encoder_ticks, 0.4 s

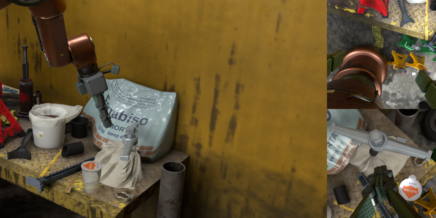R joints -29 127 17 118 75 -41 87, 628 -513 656, 30 -18 -94, -51 -86 0, 0. L joints 113 31 -50 125 111 -105 124, 425 -77 868, 0 0 -100, 0 -100 0, 138. Torso joints 128. Camera -391 -1272 1189, 82 45 -35, 50 -86 8
1720,3496,2238,3396,2899,1584,3042,0,3333,2396,1478,3474,3313,852,3454,138,128

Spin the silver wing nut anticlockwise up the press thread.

1770,3475,2209,3416,2879,1569,3050,0,3360,2396,1493,3468,3337,842,3465,138,114
